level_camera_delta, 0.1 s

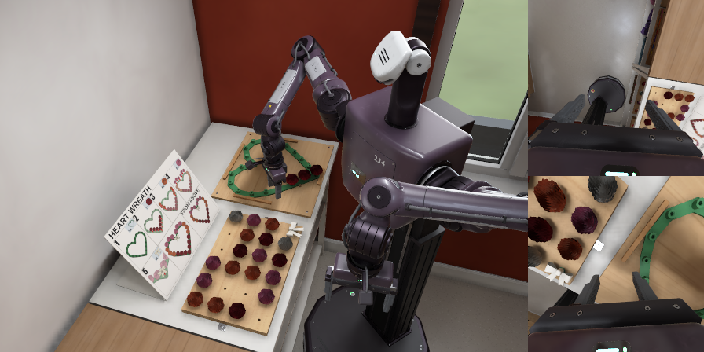R -7 1128 1158, 0 100 0, -37 0 93, 60. L 164 828 509, 0 100 0, -97 0 25, 110. Base. Camera 1213, -3 67 74, 100 4 0

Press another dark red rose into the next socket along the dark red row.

R480500452500506500500 L501500500500500500500 B500500500
